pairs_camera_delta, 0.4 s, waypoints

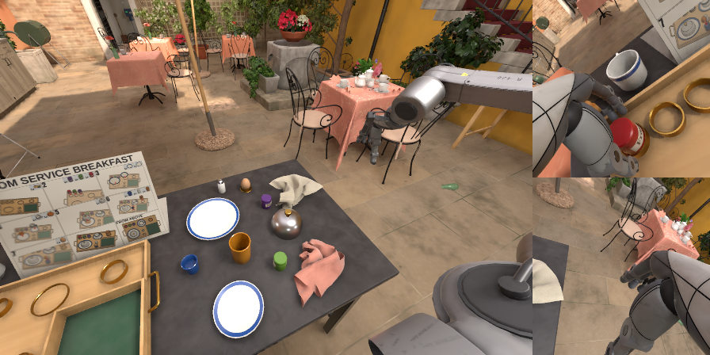R 333 -94 684, -1 75 66, 9 -66 75, 104, tips 9 -10 133, 25 112 135, 7 113 135, -11 113 131. L -833 361 489, 0 75 66, 39 61 -69, 62, tips 12 -12 134, 26 -89 136, 7 -89 135, -11 -44 71. Base. Head -20 41. Camera 1466, 0 -75 -66

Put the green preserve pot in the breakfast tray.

R: position x=+0 y=+0 z=+0 rotation rx=+0.0 ry=+0.0 rz=+0.0 | L: position x=+0 y=-21 z=-18 rotation rx=+0.1 ry=+0.2 rz=+0.7 grip=+3 thumb thumb_x=+0 thumb_y=+1 thumb_z=+0 index index_x=+0 index_y=-2 index_z=+0 middle middle_x=+0 middle_y=-2 middle_z=+0 ring ring_x=+0 ring_y=+0 ring_z=+0 | head pan=+0.1 tilt=+0.0
